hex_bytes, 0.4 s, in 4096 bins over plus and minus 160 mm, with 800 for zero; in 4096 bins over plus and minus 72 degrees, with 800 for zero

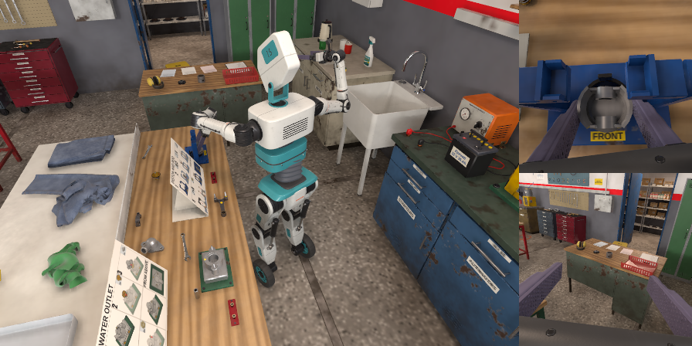R 276 671 2043, -66 19 72, 74 6 67, 128. L -444 1166 1756, -45 88 -14, -31 0 95, 71. Base. Camera 1235, -1 62 78, 100 2 0

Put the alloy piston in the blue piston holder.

8008008008008008000008718078888077FF7F4863800800800
